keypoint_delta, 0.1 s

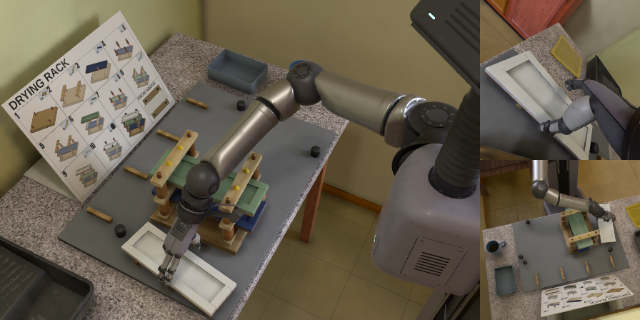R -105 996 582, 4 100 6, -60 8 -79, 81, tips 13 3 105, 20 107 94, 4 107 100, -8 34 55. Base. Camera 1055, 1 75 66, 100 -1 0

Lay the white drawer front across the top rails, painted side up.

R500500500497500496503500503t500500500i500502497m500505498r500500500 B500500500
